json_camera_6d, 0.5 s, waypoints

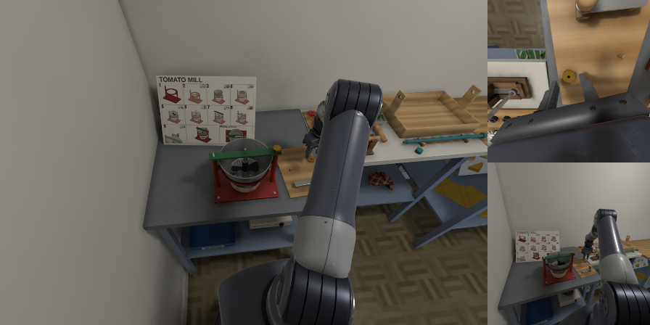R 291 -34 961, 0 62 78, -92 31 -25, 42. Base. Head -12 51. Camera 777, 0 -63 -78
{"arm": {"position": [0.291, -0.034, 0.961], "rotation": [0.397, 0.719, -0.571, -0.918, 0.310, -0.248], "gripper": 0.042}, "base": [0.000, 0.000, 0.000], "head": [-0.213, 0.889]}

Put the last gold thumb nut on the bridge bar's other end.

{"arm": {"position": [0.291, -0.015, 0.982], "rotation": [0.521, 0.663, -0.537, -0.854, 0.403, -0.330], "gripper": 0.042}, "base": [0.000, 0.000, 0.000], "head": [-0.211, 0.889]}
